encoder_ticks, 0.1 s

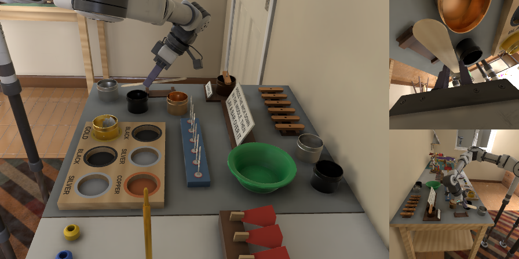R joints 44 97 -109 109 -62 93 -109, 577 37 65, -57 -10 -81, -15 -96 22, 23. Torso joints 659. Base. Camera 647 -869 529, 6 82 -57, 100 -5 5
2551,3150,807,3283,1347,3102,811,23,659,0,0,2048

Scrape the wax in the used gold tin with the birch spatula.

2579,3200,804,3342,1327,3074,921,0,659,0,0,2048
